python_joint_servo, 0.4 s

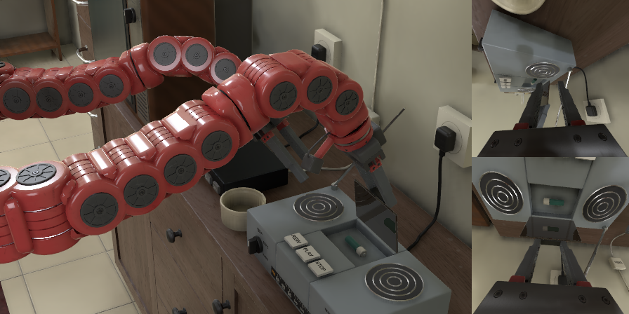R joints 37 32 -19 5 3 -29 2, 818 -260 174, 47 0 -88, 0 100 0, 40. L joints 28 26 -25 7 21 -24 -40, 769 -104 143, 37 -65 -66, 87 50 0, 31. Torso joints 583. Camera 180 -1065 839, 36 78 -51, 90 -43 -1
right.servo_j([0.648, 0.558, -0.330, 0.095, 0.051, -0.514, 0.034])
right.gripper.move(0.040)
left.servo_j([0.486, 0.450, -0.440, 0.129, 0.371, -0.427, -0.706])
left.gripper.move(0.031)
torso.move(0.583)

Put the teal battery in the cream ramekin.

right.servo_j([0.650, 0.557, -0.332, 0.095, 0.047, -0.513, 0.034])
right.gripper.move(0.038)
left.servo_j([0.403, 0.480, -0.428, 0.088, 0.401, -0.388, -0.682])
